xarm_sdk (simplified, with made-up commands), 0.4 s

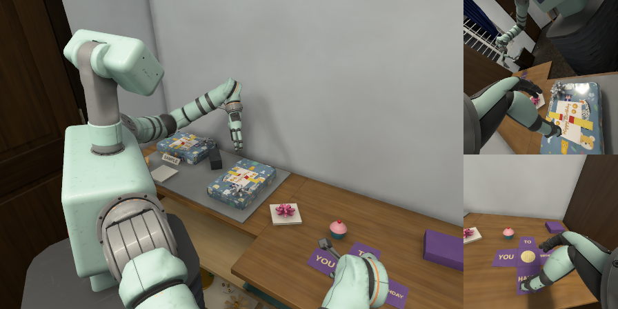R 475 -302 160, 0 56 -83, 100 -1 0, 70, tips 12 -2 104, 17 80 107, 3 81 105. L 470 300 206, 0 0 -100, 21 98 0, 70, tips 13 2 104, 18 -81 105, 3 -81 106. Base. Camera 62 -640 750, 33 80 -50, 91 -41 -5
right.set_servo_cartesian([474.5, -302.1, 160.3, -179.9, -34.0, 89.3])
right.set_gripper_position(739)
right.move_thumb(12.5, -2.3, 104.5)
right.move_index(17.3, 80.0, 106.8)
right.move_middle(3.3, 80.8, 105.3)
left.set_servo_cartesian([470.0, 300.1, 205.5, -179.9, -0.1, 168.0])
left.set_gripper_position(743)
left.move_thumb(12.5, 2.2, 104.4)
left.move_index(17.9, -80.7, 105.3)
left.move_middle(3.2, -80.9, 105.5)
base.move(0.0, 0.0, 0.0)

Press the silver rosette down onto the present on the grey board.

finish()
